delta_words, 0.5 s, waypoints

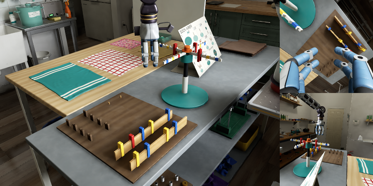R 24 354 882, 0 100 0, 7 0 -100, 40, tips 18 -28 146, 18 28 146, -18 27 147, -18 -28 147. Base. Camera 1499, -2 49 87, 100 4 0

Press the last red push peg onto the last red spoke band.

R left 71 down 99 near 156 ccw 33 open 1t500500500i500501500m500500500r500500500 B500500500
